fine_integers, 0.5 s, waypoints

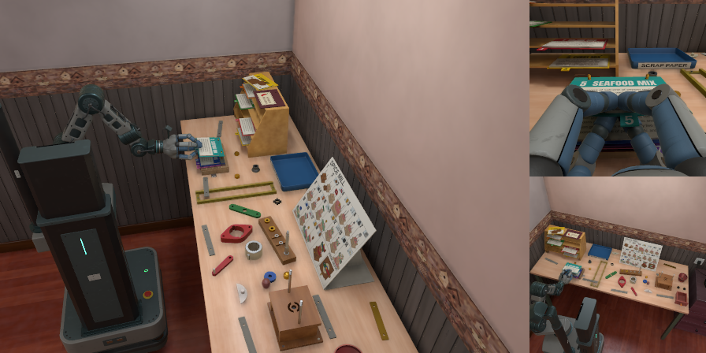R 182 -504 91, -7 -99 -11, -70 13 -70, 6, tips 0 -11 157, 11 0 156, 0 14 157, -14 0 157. Base. Camera -1474 -342 1184, 76 -22 -61, -27 -96 1
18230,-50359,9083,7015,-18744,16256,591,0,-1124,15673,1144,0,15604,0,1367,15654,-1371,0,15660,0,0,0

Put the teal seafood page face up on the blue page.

18109,-50519,8662,7246,-19045,16039,743,0,-1345,15679,1363,0,15614,0,1586,15659,-1591,0,15669,-1,0,2
